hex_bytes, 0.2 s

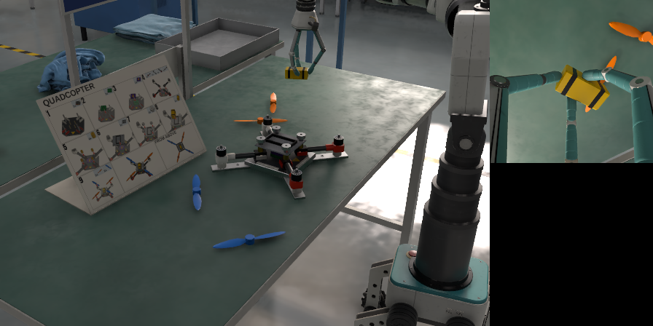R 188 678 1842, 0 100 0, -98 0 21, 35, tips 0 -22 198, 21 13 199, -21 13 199. Base. Camera 817, 0 49 87, 100 0 0

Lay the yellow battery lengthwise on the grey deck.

AC07E37FE8027F38A9E2B800800800800800800800800800800800800
